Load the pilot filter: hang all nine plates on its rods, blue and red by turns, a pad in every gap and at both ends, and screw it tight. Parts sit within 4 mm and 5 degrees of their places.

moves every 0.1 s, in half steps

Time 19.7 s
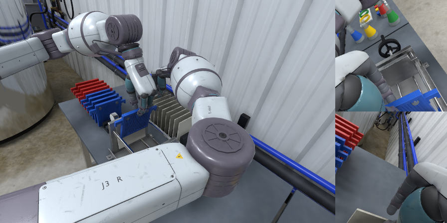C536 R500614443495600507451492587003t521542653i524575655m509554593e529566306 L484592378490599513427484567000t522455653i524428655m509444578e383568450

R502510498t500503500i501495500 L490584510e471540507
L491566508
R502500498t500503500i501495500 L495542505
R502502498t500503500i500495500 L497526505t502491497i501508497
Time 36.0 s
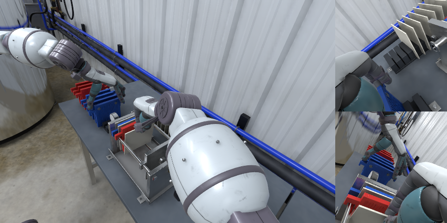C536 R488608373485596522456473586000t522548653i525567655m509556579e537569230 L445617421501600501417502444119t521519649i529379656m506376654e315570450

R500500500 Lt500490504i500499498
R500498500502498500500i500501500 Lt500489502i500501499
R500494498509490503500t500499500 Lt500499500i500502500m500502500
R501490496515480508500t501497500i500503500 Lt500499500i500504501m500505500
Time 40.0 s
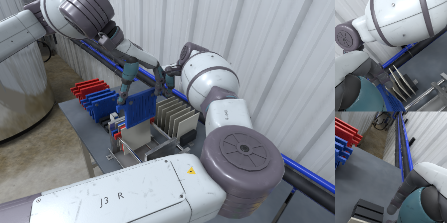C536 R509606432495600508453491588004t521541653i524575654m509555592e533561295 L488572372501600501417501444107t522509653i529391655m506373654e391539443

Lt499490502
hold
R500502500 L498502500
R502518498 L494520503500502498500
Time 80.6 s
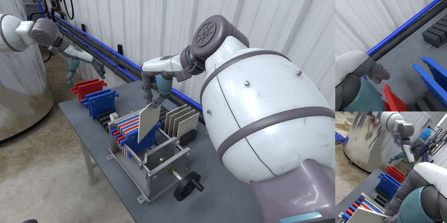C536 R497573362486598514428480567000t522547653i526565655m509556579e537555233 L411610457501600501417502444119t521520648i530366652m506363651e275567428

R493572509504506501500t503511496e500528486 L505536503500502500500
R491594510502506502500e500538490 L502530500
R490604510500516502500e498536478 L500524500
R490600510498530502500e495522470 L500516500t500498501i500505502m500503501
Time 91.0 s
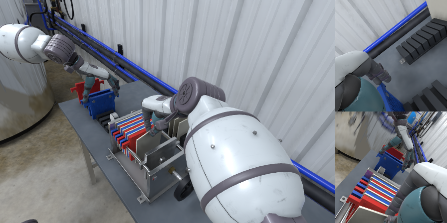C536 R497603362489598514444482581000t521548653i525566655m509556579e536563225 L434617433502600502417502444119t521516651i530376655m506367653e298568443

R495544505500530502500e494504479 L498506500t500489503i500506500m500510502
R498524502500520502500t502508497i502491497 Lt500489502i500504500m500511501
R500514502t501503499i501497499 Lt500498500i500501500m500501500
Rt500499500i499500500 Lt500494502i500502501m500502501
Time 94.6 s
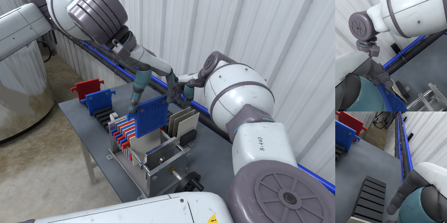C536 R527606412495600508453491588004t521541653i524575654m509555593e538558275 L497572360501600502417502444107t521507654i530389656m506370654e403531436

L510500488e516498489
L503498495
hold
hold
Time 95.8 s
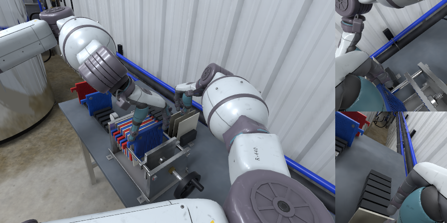C536 R527615412495600507453491588000t521543653i524574655m509555593e538563274 L495601362502600501418502443107t521507654i530389656m505370654e404546440

R502502498t500504500 L490538510
Rt500504500i500497500 L490528510
R502500498t500504500 L492518512
Rt500504500i500497500 L493512509500498500500e492502503
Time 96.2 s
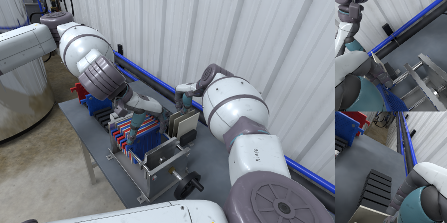C536 R527616411495600507454491588000t521547653i524571655m509555593e538563274 L494607364502600501418502443107t521507654i530389656m505370654e402550442

Rt500504500i501496500 L495510505e494500503
Rt500501500i500499500 L496510503t499494501m501508501e496504503
R500494500t501505498i501495498m500500498 Lt500498500m500503500e500504500
R500488500t501509496i501491496m500499496 L498506500t499500500m499500500
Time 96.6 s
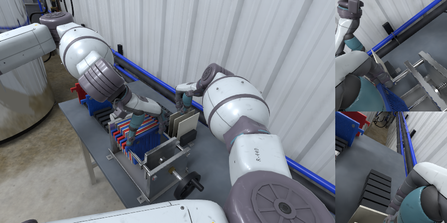C536 R527615411495600507454491588000t522549653i525569655m509555592e538563274 L493609365502600501419502442108t522508654i530389656m506370654e401551442

R500474502t501511496i502490496 L500502500t499501500i500499500m499499500
R500462502m500500496e498478502 Li500498500
R500450500m500500496e498472500 L500498500t499500500i500498500m500499500
R500442498m500500496e498474500 L498492500t500502499i500496500m500497498
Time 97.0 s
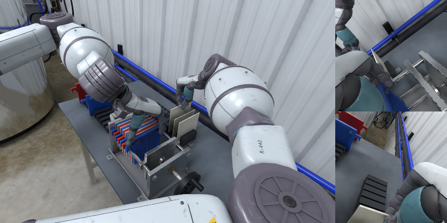C536 R527606411495600507453491588000t522550653i525569654m509554586e538559274 L493608365502600501419502442111t522509653i530387656m505368654e401551442

R500440500m500500496e497470505 L500482500t499508497i500490500m500493496
R500438500 L500470502t500513493i500482496m500491494
R498438500m500500496 L495458505t500509496i500484495m500494497
R500438500 L488452514t500503498i500490495m501498499
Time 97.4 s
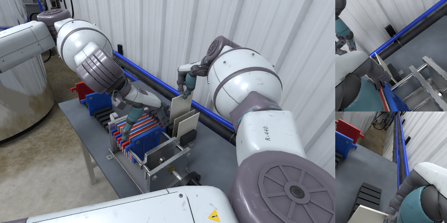C536 R527592411495600508453491588000t522550653i525569654m509554582e537553274 L492601365502600501419502442119t522520648i530372654m505360649e400548442

R500438500m500501497e495468505 L470456536i500492496m501502501e446472517
R497440496e494468501 L449466559i500493496m500503501e412482531
R492438489500498500500e495470497 L434480576i500494497m500503502e389502539
R489444482500494502500 L425494586e376516537
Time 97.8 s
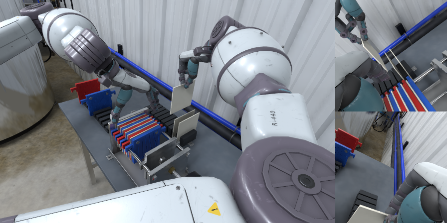C536 R527581410495600508453491588000t522550653i525569654m509555580e536547274 L483595376502600501419502442119t521519648i530369653m506362650e383545448

R487450470502492502500 L426500588i500495497e370522532
R483462460502492502500 L427500585500502502500i500495497e368524524
R481474450500490502500 L427502583i500495497e369522514
R479480447500490502500 L427498585i501495497e365518507
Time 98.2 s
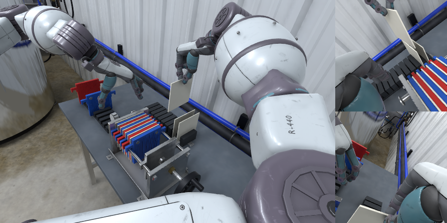C536 R522572401493599509447489584000t522550653i525569654m509555580e537544268 L465595398502600501418502443119t521519648i529369653m506363651e354550453

R477490445500490502500 L427500585500500500500i501495497e368524498
R474494444502490502500 L427498585i500495497e370524489
R476502441503490504500 L425502586i500495497e371528483
R478502443501490504500 L427500585i500495497e376522474
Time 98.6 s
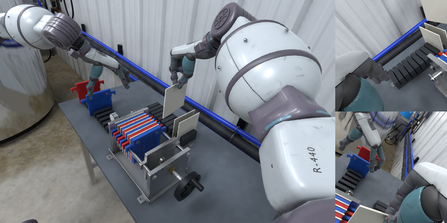C536 R517571388491599511441486580000t522550653i525569654m509555580e538546257 L449595416502600501418502443119t521519648i529369653m506363651e325555452

R478500443500490502500 L427500585i500495497
R477500445500490502500 L427498585i500495497
R476500443501490504500 L425500586i500495497
R476502443501490504500e498510452 L427500585502500500500i501495497
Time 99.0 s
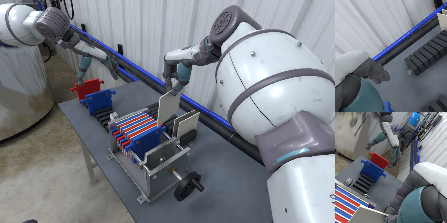C536 R511571376489599511436484575000t522550653i525569654m509555580e538549246 L433595435502600501418502443119t521519648i529369653m506363651e301561444

R476502443500490502500e496504452 L428500587i501495497
R476500443502490502500 L427504585i501495497
R476502443501490504500 L427518583i500495497
R477502445501492504500 L432532578500500500500i500495497
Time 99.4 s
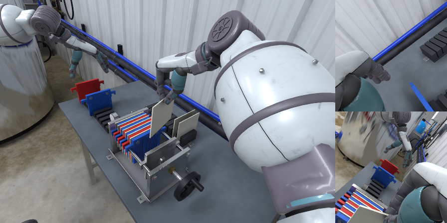C536 R507571365488599512431483570000t522550653i525569654m509555580e537552235 L419597451502600501418502443119t521519648i530369653m506363651e283565434

R480500453500492502500 L443542569i500495497
R483500460500492502500e494504465 L454544554i500495497
R489500471500494502500 L468538538i500495497
R493500481 L480528524i500495497
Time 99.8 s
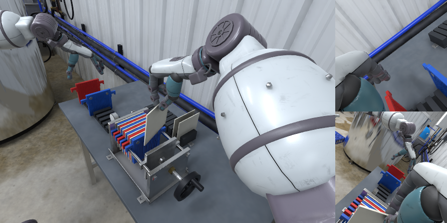C536 R503571357487598513428481567000t522550653i525569654m509555580e536553228 L408605463502600501418502444119t521519648i529369653m506363651e274567427

R496502490 L490514512i500495497
Rt502510497i501491497m500501499 L497504505i500495497e498506498
Li501495497e500506500
Li501495497
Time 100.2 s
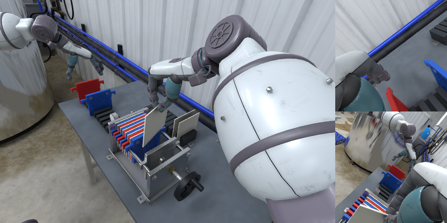C536 R502571355486598513428481567000t522550653i525569654m509556579e536554227 L407607465502600501418502443119t521519648i530369653m506363651e273568427

Li500495497
Li500495497
R500512500502498502500 L500510500i500495497
R502534502504494501500e501512492 L500530498i500495497
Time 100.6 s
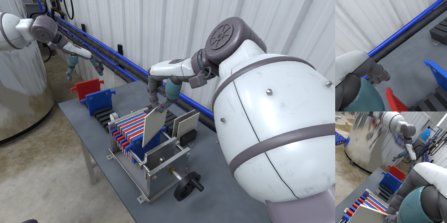C536 R502572355486598513427481566000t522550653i525569654m509556579e536555227 L407608465502600501418502443119t521519648i529369653m506363651e273568427

R501562504502494502500 L502540498i500495497
R495584509 L500536500i500495497
R490600512500508502500e500536486 L500526500502502500500i501495497
R488604510500524502500e493526473 L500520500i501495497
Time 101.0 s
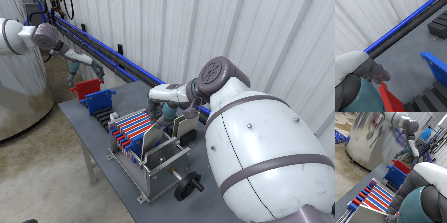C536 R501592358485598514429479567000t522550653i525569654m509556579e536561226 L407616465502600502417502444119t521519648i530369653m506363651e272568426

R487592508500536502500e490520463 L500512498500500500500t500498502i500506502m500504502e500500500
R489578506498540502500e490516465 L500508498t500494503i500507501m500507503e502508502
R493556505498534502500e492506475 Lt500491504i500505501m500510503
R497532505500524502500 Lt500490503i500500499m500510501
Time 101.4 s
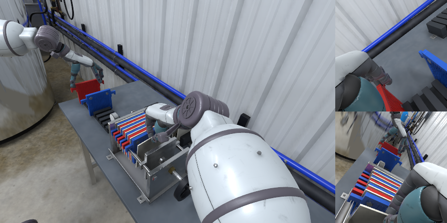C536 R499607359487598516449480583000t522550653i525569654m509556579e534564219 L407617465502600502417502444116t521513652i529381657m506372654e272568426

R498518502500514500500t501505499i501495499 Lt500490502i500497498m500506501
R498510500500506500500t499500500i500499500 Lt500504499i500495498m500500501
Rt500499500i500501500
R500502500
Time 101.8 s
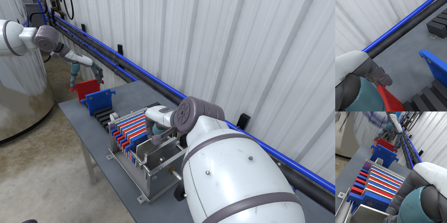C536 R499608359487598516452479586000t521549653i525570655m509556579e534564218 L407617464502600502417502444117t521515651i529382657m506373655e272568426

R502496498507496503500t501499500i500501500 Lt500489503i501492498m500501500
R501490496516486509500i500501500 Lt500484504i500496499m500503500
R499488496522480512500t500496500i499504500 L500494500t500482504i501500500m500504500
R496488501527478514500 L500484500t500487502i500502500m500507500
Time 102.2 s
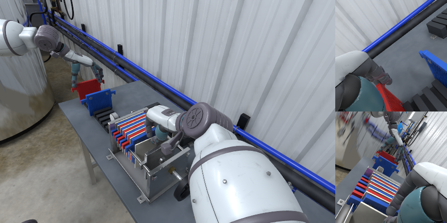C536 R498606359479594527446466577000t522546653i524573655m509556579e533568215 L407617464502600501417502444110t522506654i530381657m506370654e272568426

R490490510522482512500t500496500i500502500m500500502 L500464500t499491501m500509501
R479494522516488509500t500497500m500498505 L500442500m501511501
R476496526509492507500t500497500m500498509 L500420500i500496499
R483498519m500499505e507502519 L500400502
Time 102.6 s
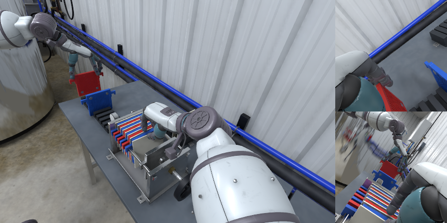C536 R494604364471589534442455568002t521542653i524574655m509554586e534574218 L407603464502600502417502444108t522506654i530385657m506370654e273567427

R491494510i499501500m500500503 L502388500
R498482502m500500503 L505386495
R505472503500502498500 L517392481
R513468514495504497500m500500503 L532408462
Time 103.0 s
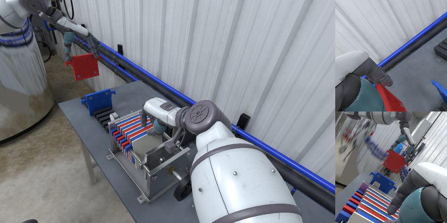C536 R494600365472590534442456569003t521542653i524575655m509554589e534572219 L409579462502600501417503444108t522506654i530384657m506370654e278565431

R526470534491506495500m500500503 L551432443e557474537
R546480555488508492500 L567462428e563472538
R558492569486508490500m499500502e517468576 L574486421e567470535
R564498576486510490500e516468584 L575496416e567472537
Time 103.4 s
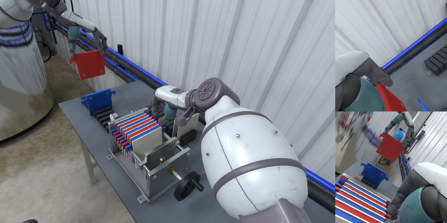C536 R505597377478594527444466575003t521542653i524575655m508554592e537567231 L423572446502600502418502443108t522506654i530384657m506370654e291559439

R566498580486510488500m500500501e513466587 L573498415e575472536
R566500580486510488500e509466590 L573500415e581470535
R564506578486510488500e505470590 L573500415e591470533
R564516578485512486500e501474591 L575500414e596468530
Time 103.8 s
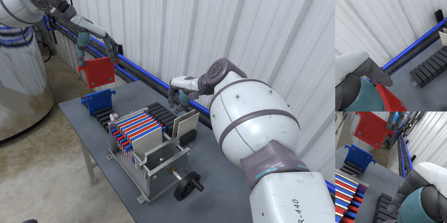C536 R519598394487598517447478582003t521542653i524575655m509554593e540560251 L439572427502600502418502443108t522506654i530384657m506370654e309553447

R561526571486510488500e498480585 L575500414e602468527
R551530560488510490500 L573500417e607466520
R540530546490508491500 L573500415e610460514
R528522532495506493500 L573500415500502500500
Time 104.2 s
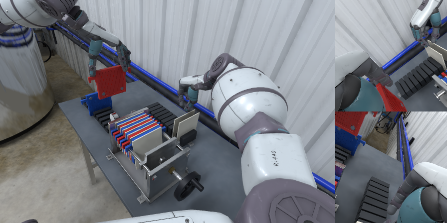C536 R530604405493599508451489587003t521542653i524575655m509554593e539557267 L455572409502600502417502444108t522506654i530384657m506370654e332545451

R517514519497504494500 L573498415
L575500414e621466496
L575498414e620462488
R500500498 L573498415e620464480
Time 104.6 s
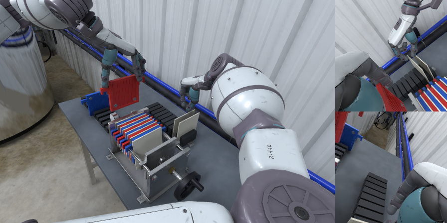C536 R531605407495600508452491587003t521542653i524575655m509554593e538557270 L471572390501600502417502444108t522506654i530384657m506370654e359537450

L572498413e619468474
L573500415e618474468
L573500417t498492501m500511501e615474460
L573498417e610474455
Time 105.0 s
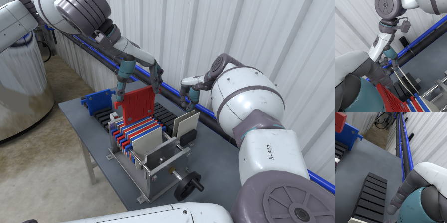C536 R531605407495600508452491587003t521542653i524575655m509554593e538557270 L485572374501600502417502444108t522506653i530384657m506371654e385531443

L568498420e600478455
L559500431e584484457
L544500448e563490465
L530500464e539492477
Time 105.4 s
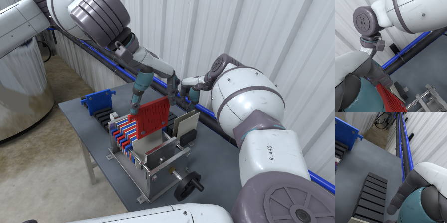C536 R531605407495600508452491587003t521542653i524575655m509554593e538557270 L499572358501600502417502444109t521507653i530384657m506371654e403527434

L517498481e522496486
L505498493
hold
hold
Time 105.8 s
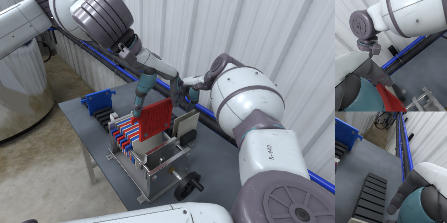C536 R531605407495600508452491587003t521542653i524575655m509554593e538557270 L500572357502600502417502444109t521507653i530384657m506371654e406526432

hold
R500520500 L495520505
R500538500 L489544508498502498500
R502540500 L491574508e497542517
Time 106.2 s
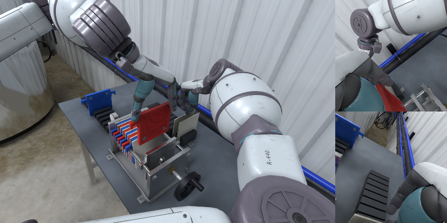C536 R531610407495600508452491587003t521542653i524575655m509554593e539559270 L499578357502600501417502445109t521507653i530384657m506371654e405530434

R502530502 L497594505500500500500e508544511
R500522500 L496598503e508544511
R500516498t500501500i500499500 L495588505e502546514
R500508498t500504500i501496500 L491570508e500538510
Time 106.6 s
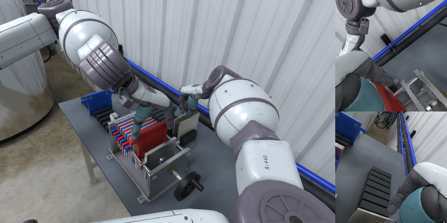C536 R531615407495600508452491587002t521542653i524575655m509554593e539562270 L498598359502600501417502445109t521507653i530384657m506371654e407539437

R500506498 L491552508
R502502498t500504500i501496500 L491536510
Rt500504500i500496500 L491528510
R502500500i500496500 L491520510
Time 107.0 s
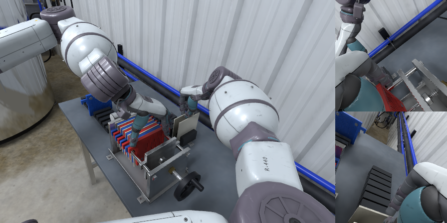C536 R531615406495600508452491587000t522547653i525570655m509554593e539562269 L496606361502600501417502445109t521507653i530384657m506371654e405545439

R502500500t500504500i500496500 L493514507
Rt500501499i500498499 L495508505
Rt500506498i501494498m500500498 L498508502t499493501i500498499m501507501
R500494500t501510496i502490496m500499496 L500506502t499498501i500499500m500502501
